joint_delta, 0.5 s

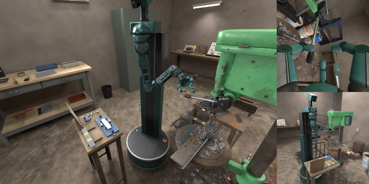R joints -115 2 133 -40 -88 98, 132 391 1088, 85 50 -17, 49 -63 60, 50, tips 0 -33 137, 28 16 136, -29 17 137. Torso joints 717. Base. Camera 981 446 1503, -77 -43 -47, -47 88 -4

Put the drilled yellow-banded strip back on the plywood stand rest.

R491511452566408110498t500500500i499500500m501499500 B500500500
